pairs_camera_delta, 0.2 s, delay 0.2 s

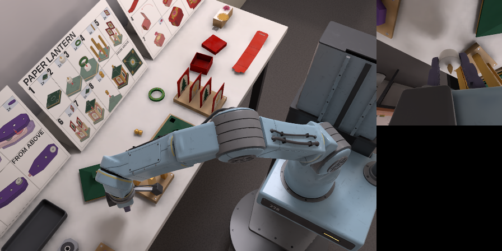R -171 225 1131, 1 58 81, -33 -77 55, 36. Camera 1989, 0 -57 -82

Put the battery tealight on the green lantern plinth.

position x=+19 y=-76 z=-46 rotation rx=+0.0 ry=+0.1 rz=-0.1 grip=-10
